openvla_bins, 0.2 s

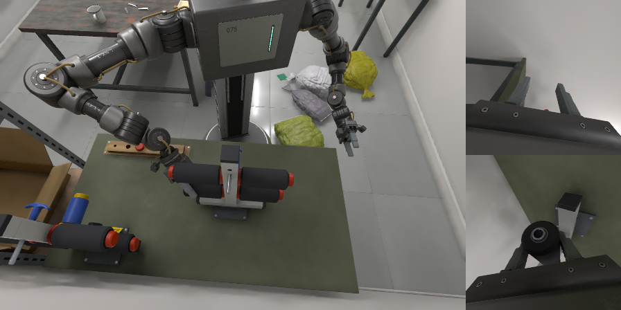R -130 117 755, 53 79 30, 6 -39 92, 57. L 514 -23 939, -5 82 -57, -9 -58 -81, 52. Base. Camera 884, 0 -45 -89

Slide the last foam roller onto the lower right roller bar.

127 129 129 128 127 127 164 128 128 128 128 128 128 121 128 128 128
